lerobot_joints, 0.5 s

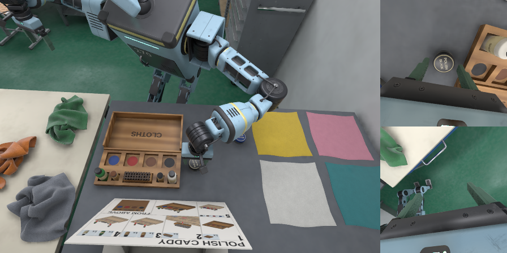R joints -56 83 110 124 104 -110 30, 323 -468 204, 0 0 -100, 0 -100 0, 110. L joints 106 74 -81 109 85 -88 61, 458 410 44, 0 0 -100, 42 -91 0, 69. Torso joints 360. Base. Camera 752 496 770, -50 -21 -84, -45 89 4
{"right_j1.pos": -56.1, "right_j2.pos": 83.1, "right_j3.pos": 110.4, "right_j4.pos": 124.4, "right_j5.pos": 103.7, "right_j6.pos": -109.8, "right_j7.pos": 29.9, "right_grip.pos": 100, "left_j1.pos": 106.5, "left_j2.pos": 73.7, "left_j3.pos": -80.5, "left_j4.pos": 109.5, "left_j5.pos": 84.9, "left_j6.pos": -87.9, "left_j7.pos": 60.6, "left_grip.pos": 62, "t1.pos": 360.5, "forward.pos": 0.0, "left.pos": 0.0, "turn_left.pos": 0.0}

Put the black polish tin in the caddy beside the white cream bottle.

{"right_j1.pos": -56.1, "right_j2.pos": 83.2, "right_j3.pos": 110.4, "right_j4.pos": 124.4, "right_j5.pos": 103.7, "right_j6.pos": -109.7, "right_j7.pos": 29.9, "right_grip.pos": 100, "left_j1.pos": 104.0, "left_j2.pos": 73.5, "left_j3.pos": -81.3, "left_j4.pos": 109.2, "left_j5.pos": 82.9, "left_j6.pos": -84.6, "left_j7.pos": 60.8, "left_grip.pos": 62, "t1.pos": 360.5, "forward.pos": 0.0, "left.pos": 0.0, "turn_left.pos": 0.0}
